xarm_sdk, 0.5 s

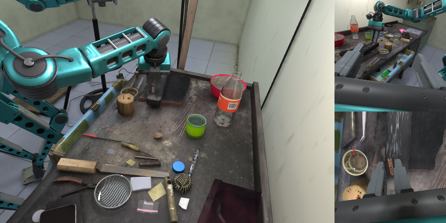R 523 -319 82, 15 33 -93, 91 -41 1, 18. L 492 113 247, -15 -99 -7, -99 16 -7, 94. Camera 241 -877 466, 41 66 -63, 87 -48 7
right.set_servo_cartesian([523.2, -318.7, 82.0, 179.7, -21.2, 66.0])
right.set_gripper_position(165)
left.set_servo_cartesian([491.5, 113.2, 247.0, -135.0, -84.4, -143.9])
left.set_gripper_position(850)

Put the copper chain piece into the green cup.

right.set_servo_cartesian([522.8, -319.9, 72.0, 179.9, -21.2, 66.0])
left.set_servo_cartesian([491.5, 113.2, 247.1, -135.0, -84.3, -143.9])
